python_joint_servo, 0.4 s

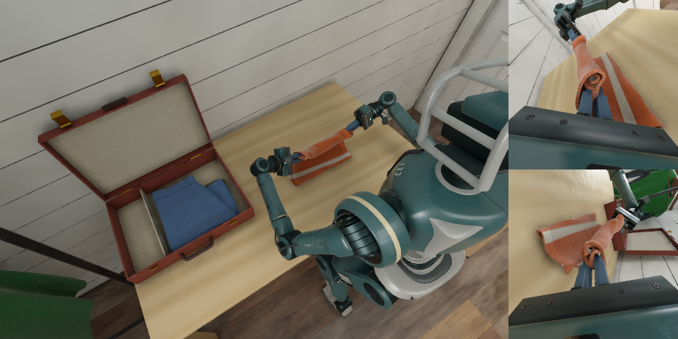R joints 21 21 -4 90 90 -93 -156, 463 -129 105, 1 93 -38, 7 38 92, 7. L joints 21 22 -11 90 91 -88 -118, 461 103 100, -1 -93 -37, -66 28 -69, 6. Torso joints 390. Base. Camera -37 514 1006, 51 -20 -84, -49 -87 -9
right.servo_j([0.364, 0.361, -0.078, 1.574, 1.565, -1.618, -2.726])
right.gripper.move(0.007)
left.servo_j([0.375, 0.379, -0.184, 1.579, 1.596, -1.531, -2.061])
left.gripper.move(0.006)
torso.move(0.390)
base.move(0.000, 0.000, 0.000)

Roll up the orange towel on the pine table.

right.servo_j([0.502, 0.337, -0.169, 1.324, 1.465, -1.594, -2.861])
right.gripper.move(0.005)
left.servo_j([0.516, 0.342, -0.266, 1.332, 1.504, -1.521, -2.185])
left.gripper.move(0.005)
